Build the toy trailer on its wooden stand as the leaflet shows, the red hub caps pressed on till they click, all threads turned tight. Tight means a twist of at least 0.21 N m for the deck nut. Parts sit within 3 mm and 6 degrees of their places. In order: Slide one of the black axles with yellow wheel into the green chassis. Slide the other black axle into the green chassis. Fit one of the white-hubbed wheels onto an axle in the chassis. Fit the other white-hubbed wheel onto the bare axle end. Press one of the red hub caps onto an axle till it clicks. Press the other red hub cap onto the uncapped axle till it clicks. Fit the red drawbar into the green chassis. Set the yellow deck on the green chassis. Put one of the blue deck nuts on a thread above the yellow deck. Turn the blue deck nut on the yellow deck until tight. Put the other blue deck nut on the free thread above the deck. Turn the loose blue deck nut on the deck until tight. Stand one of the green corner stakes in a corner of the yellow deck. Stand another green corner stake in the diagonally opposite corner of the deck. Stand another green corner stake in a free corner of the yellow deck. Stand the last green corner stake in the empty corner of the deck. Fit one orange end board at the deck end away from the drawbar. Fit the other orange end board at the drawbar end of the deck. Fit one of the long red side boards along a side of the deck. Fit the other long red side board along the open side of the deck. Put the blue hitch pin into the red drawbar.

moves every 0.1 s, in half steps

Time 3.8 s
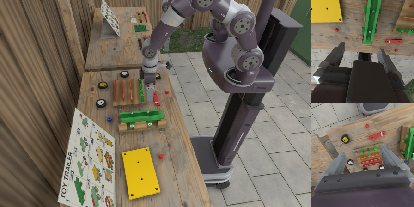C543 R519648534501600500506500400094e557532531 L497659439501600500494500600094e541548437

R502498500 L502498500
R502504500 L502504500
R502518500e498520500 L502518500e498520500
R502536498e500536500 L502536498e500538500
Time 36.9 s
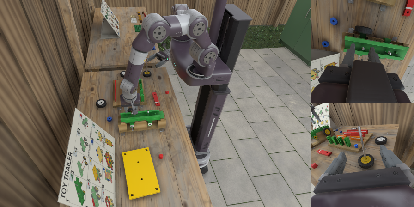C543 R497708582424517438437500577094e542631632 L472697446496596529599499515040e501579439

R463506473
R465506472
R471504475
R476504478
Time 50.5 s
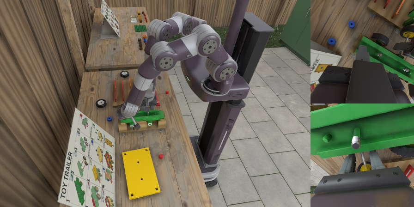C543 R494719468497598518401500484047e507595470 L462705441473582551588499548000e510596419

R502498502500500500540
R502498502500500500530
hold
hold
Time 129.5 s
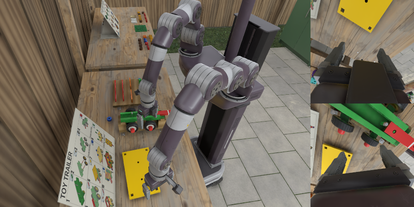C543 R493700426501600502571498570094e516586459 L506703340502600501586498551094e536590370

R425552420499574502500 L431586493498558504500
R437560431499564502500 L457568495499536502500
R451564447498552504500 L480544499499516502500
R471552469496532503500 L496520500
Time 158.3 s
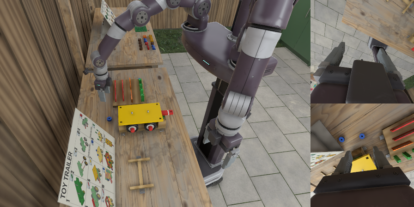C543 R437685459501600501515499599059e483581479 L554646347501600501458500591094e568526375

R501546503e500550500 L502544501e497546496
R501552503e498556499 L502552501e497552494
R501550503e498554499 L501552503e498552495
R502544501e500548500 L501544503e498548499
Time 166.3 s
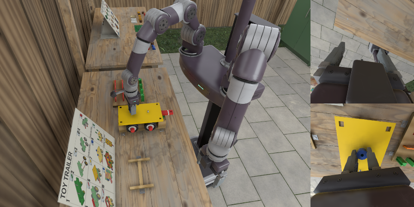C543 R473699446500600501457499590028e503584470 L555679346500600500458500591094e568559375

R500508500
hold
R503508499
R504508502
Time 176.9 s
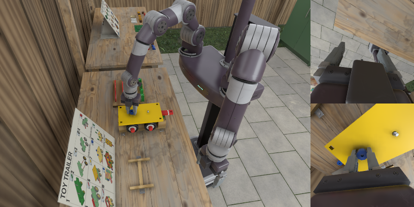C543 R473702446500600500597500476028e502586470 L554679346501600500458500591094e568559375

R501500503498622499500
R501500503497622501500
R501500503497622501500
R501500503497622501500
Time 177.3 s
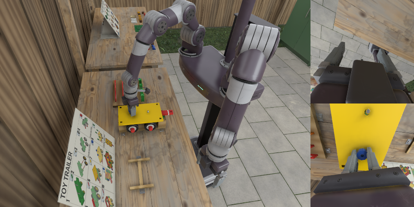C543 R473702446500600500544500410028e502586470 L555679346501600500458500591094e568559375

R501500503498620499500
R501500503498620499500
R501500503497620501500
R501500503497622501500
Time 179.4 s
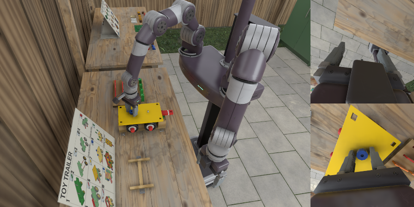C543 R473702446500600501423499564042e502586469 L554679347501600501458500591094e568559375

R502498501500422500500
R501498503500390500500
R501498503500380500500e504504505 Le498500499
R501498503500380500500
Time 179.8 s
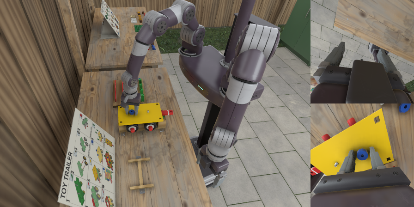C543 R473702446500600501400500501042e502586470 L554679346501600500458500591094e568559375

R501498503499380502500
R501498503499380502500
R501500503500380500500
R501500503500378500500
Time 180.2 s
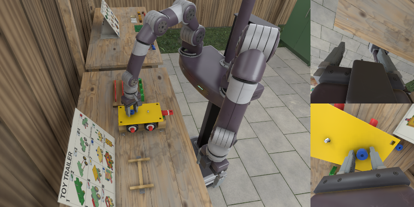C543 R473702446499600500434500425042e502586470 L554679346501600500458500591094e568559375

R501500503500378500500
R501498503502380501500
R502498501502380501500
R502498501500380500500
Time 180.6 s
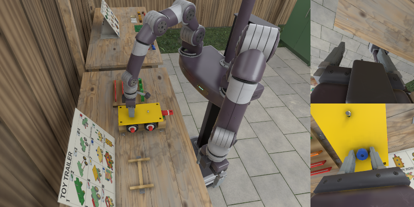C543 R473702446500600500516500401042e502586470 L554679347501600500458500591094e568559375

R501498503500380500500
R501498503499380502500
R501498503499378502500
R501498503500378500500
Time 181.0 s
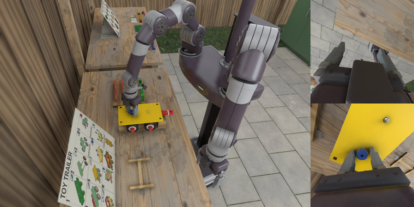C543 R473702446500600499579500439042e502586470 L554679346501600501458500591094e568559375

R501498503502380501500
R501498503502380501500
R501498503499380502500
R501500503499378502500
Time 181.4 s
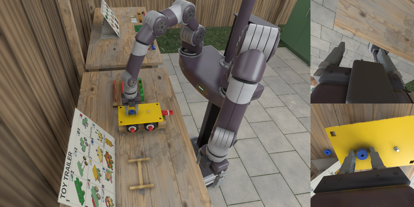C543 R473702446501600500595499532042e502586470 L554679346501600501458500591094e568559375

R501500503500378500500
R502498501502380501500
R501498503499380502500
R501498503499380502500
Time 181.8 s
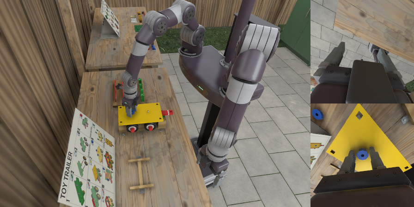C543 R473702446501600501547499589042e502586470 L554679347501600500458500591094e568559375

R501498503500380500500
R501498503500410500500
R501500503500456500460
R501500503500488500460
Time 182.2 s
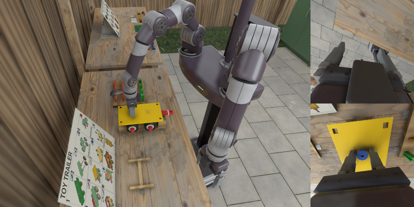C543 R473702446501600500476500597039e502586470 L554679346501600500458500591094e568559375

R502498501500500500472
hold
hold
R501498503500530500500
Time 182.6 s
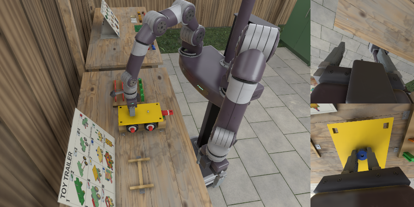C543 R473702446501600501477500597028e502586470 L554679347501600500458500591094e568559375

R501498503500578500500
R501498503500610500500
R501498503500620500500
R502498501500620500500
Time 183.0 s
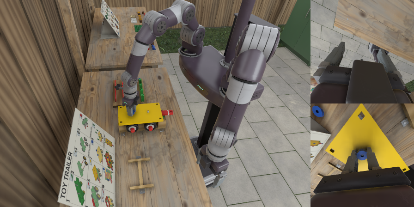C543 R473702446501600500541499591028e502586470 L554679346501600501458500591094e568559375

R502498501500620500500
R502498501498620499500
R501498503498620499500
R501498503498622499500e504504505 Le496500498
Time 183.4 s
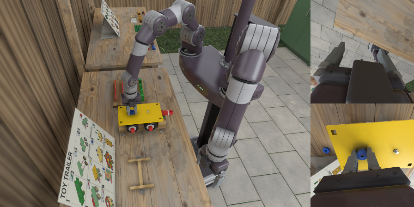C543 R473702446500600500599500517028e502586469 L554679346501600501458500591094e568559375

R502498501498622499500
R502498501498620499500
R502498501498620499500
R501498503498622499500
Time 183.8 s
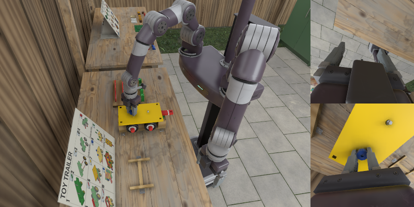C543 R473702446500600500577500436028e502586470 L554679347501600501458500591094e568559375

R501498503497622501500
R499500502497622501500
R499500502498620499500
R499498502497620501500
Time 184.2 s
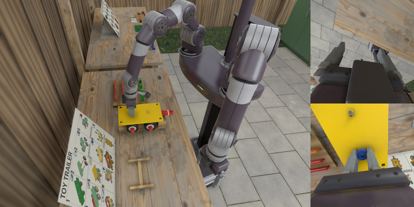C543 R473702446500600501511501401028e502586470 L555679346500600501458500591094e568559375

R501500503497620501500
R501500503497622501500
R501500503497622501500
R501500503497622501500
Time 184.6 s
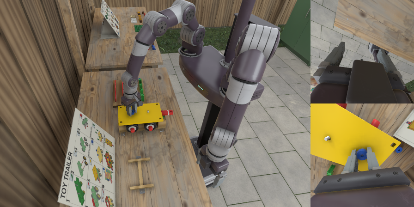C543 R473702446500600501423501436028e502586469 L554679346501600501458500591094e568559375

R501500503497620501500
R501500503497620501500
R501500503499620502500
R501500503499622502500
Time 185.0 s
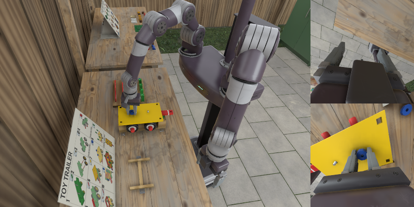C543 R473703446500600501401500517028e502586469 L554679346501600501458500591094e568559375

R501500503499620502500
R501498503499590502500
R501498503499544502500
hold
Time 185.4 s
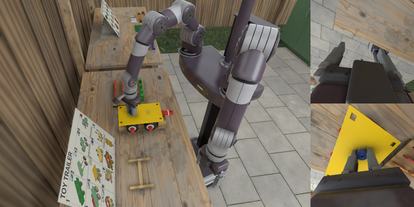C543 R473703446500600501423500563028e502586469 L554679346501600501458500591094e568559375

hold
R501498503499500502514
hold
hold
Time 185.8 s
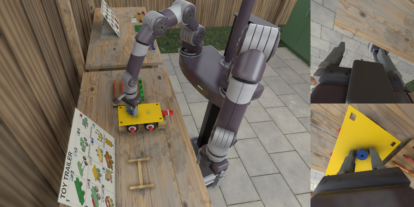C543 R473703446500600501423500564042e502586469 L554679347501600500458500591094e568559375

R501498503500500500500
R501500503500490500500
R501500503500452500500
R502500501500414500500
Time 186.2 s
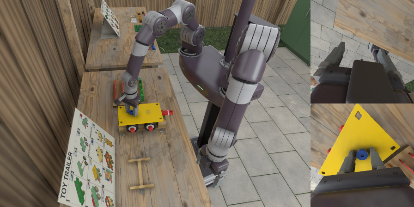C543 R473703446500600501411500545042e502586469 L554679346501600501458500591094e568559375

R502500501500396500500
R501498503499392502500
R499498502499390502500
R499498502500390500500
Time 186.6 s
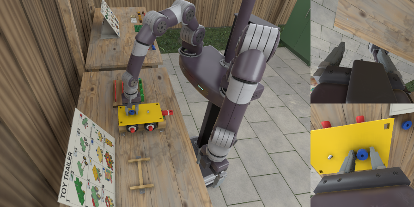C543 R473703446499600500402499478042e502586469 L554679346501600501458500591094e568559375

R501498503500392500500
R501498503500392500500
R501498503500390500500
R502500501500390500500
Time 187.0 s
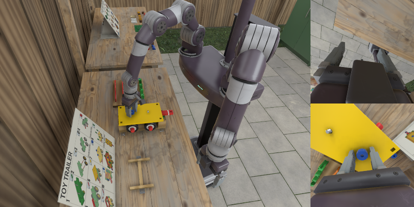C543 R473703446500600500455500411042e502586469 L554679346501600501458500591094e568559375

R501500503499392502500
R501498503499392502500e505504503 Le498500499
R501498503502392501500
R502498501502390501500
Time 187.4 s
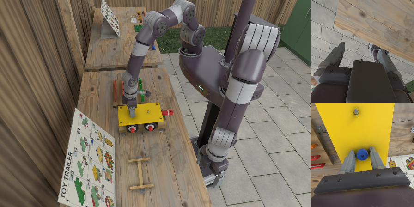C543 R473703446500600500531500405042e502587470 L554679346500600500458500591094e568559375

R502498501500390500500
R501498503500402500500
R501498503500440500500
R501498503500478500460
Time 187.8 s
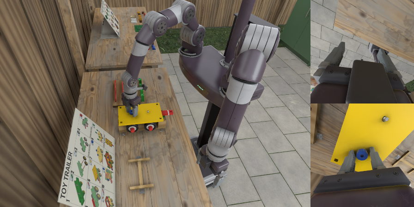C543 R473703446500600500577499436042e502587470 L554679346501600500458500591094e567559375

R501498503499496502460
R501498503499500502467
hold
R501498503500512500500
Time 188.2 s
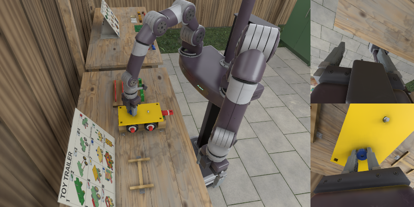C543 R473703446500600499577500436028e502586470 L554679346501600501458500591094e568559375

R501498503500548500500
R501498503500586500500
R501500503500604500500
R501500503498608499500
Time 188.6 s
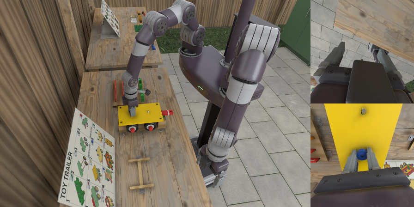C543 R473703446500600500536500407028e502586470 L554679346501600500458500591094e568559375

R501500503498608499500
R501500503498608499500
R501500503498608499500
R501500503498608499500
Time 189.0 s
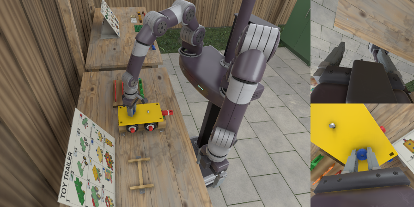C543 R473703446499600501452500412028e502586469 L554679346501600501458500591094e567559375

R501500503498608499500
R501500503498598499500
R501500503498562499500
hold
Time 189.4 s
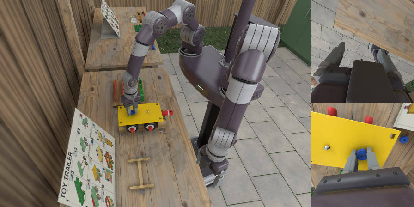C543 R473703446500600501413500450028e502586469 L554679347501600500458500591094e567559375

hold
R501500503499504502518
hold
hold
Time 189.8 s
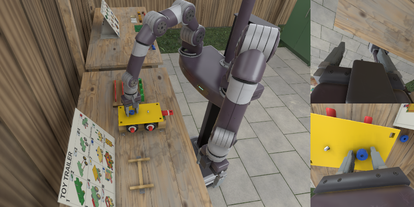C543 R473703446499600501413500451045e502586469 L554679346501600501458500591094e567559375

hold
hold
R501482503
R501454503500500500514
R499422502
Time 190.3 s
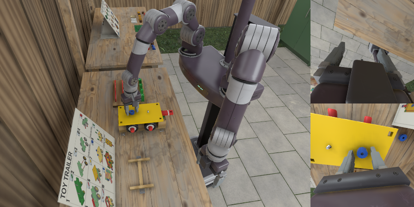C543 R473699446499600500412499452054e503583470 L554679346501600501458500591094e568559375

R500400504
R496382507
R493370510
R485366515
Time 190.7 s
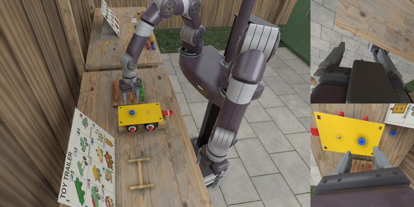C543 R472680447499600500412499452059e510567476 L555679346501600501458500591094e567559375

R477366522498502499500
R461376527488514498500
R443392531473532499500
R426440529459548496500
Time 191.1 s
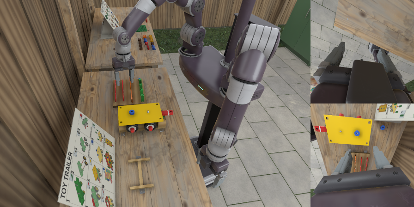C543 R466653451499600494409496458059e514555487 L555679346500600501458500591094e567559375

R413500524449560493500
R412558512448558491500
R421594504455548490500
R438614494466536491500
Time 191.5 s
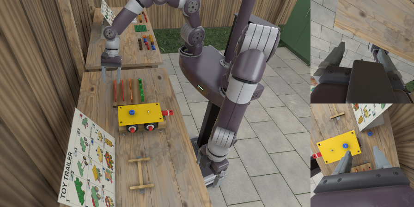C543 R449656454495592462400494498059e502564494 L554679347500600500458500591094e567559375

R451622485474526493500
R461624479481516497500
R468626474491510500500
R472628467e463624476 Le496500498
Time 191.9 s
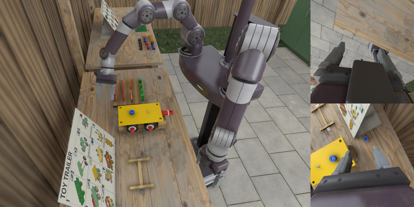C543 R438685450493585448401501515059e489586493 L554679347500600500458500591094e568559375

R476628460499502502500
R481614458
R487596459
R494570468
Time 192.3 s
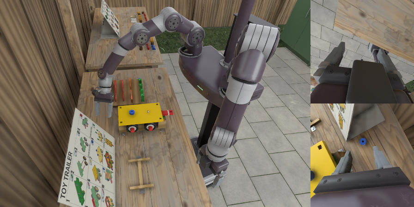C543 R434708442493585448401502516059e483609487 L554679347501600500458500591094e567559374

R498542478
R499524486
R499520488
R499520488
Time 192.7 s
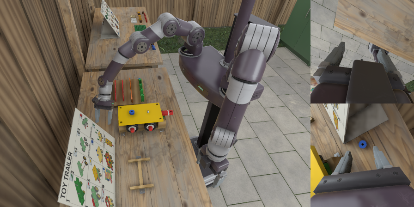C543 R433716438492585448401501516059e483617485 L555679347500600500458500591094e567559374

R500520491
R499514493
hold
hold
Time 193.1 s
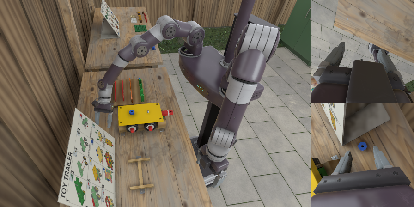C543 R433719436492585448401501516059e483621484 L554679347501600500458500591094e567559374

hold
R502498501500502500500
R502502496500520500500
R504508493499538502500
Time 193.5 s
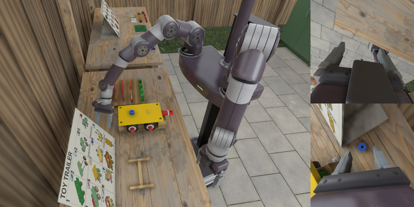C543 R433720435488585449403501525059e484620483 L554679347501600500458500591094e567559374

R504518488499540502500
R501524485500532500500
R496530482500520500500
R491532482
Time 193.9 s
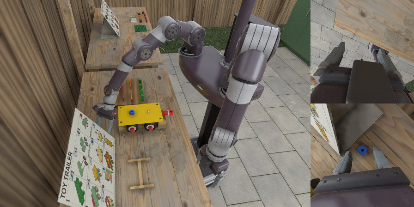C543 R432725431477585453410500544059e487623479 L554679346501600500458500591094e567559374

R491530486
R494520490
R500510496
R501502498500500500460
